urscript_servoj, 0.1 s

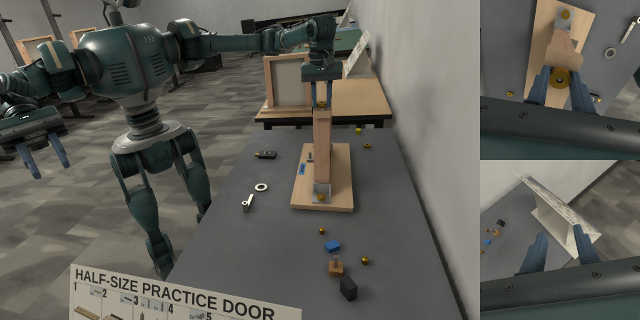R joints 67 76 -61 124 50 -59 50, 524 -309 1166, 81 7 -58, 9 -100 0, 38. L joints 79 51 -67 70 78 -101 -31, 543 394 1081, -1 1 -100, -74 -67 0, 29. Torso joints 495. Base. Camera 1123 -246 1378, -77 43 -48, 55 82 -14
servoj([1.1679, 1.3308, -1.0651, 2.1685, 0.8759, -1.0250, 0.8664]) # right
rq_move(167) # right
servoj([1.3743, 0.8933, -1.1724, 1.2280, 1.3661, -1.7686, -0.5419]) # left
rq_move(188) # left
set_torso([0.495])
set_base([0.000, 0.000, 0.0000])

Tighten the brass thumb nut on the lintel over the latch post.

servoj([1.1672, 1.3307, -1.0655, 2.1690, 0.8743, -1.0249, 0.8675]) # right
servoj([1.4045, 0.9034, -1.2275, 1.2291, 1.3992, -1.7471, -1.0621]) # left
rq_move(211) # left
set_base([0.000, 0.000, 0.0001])
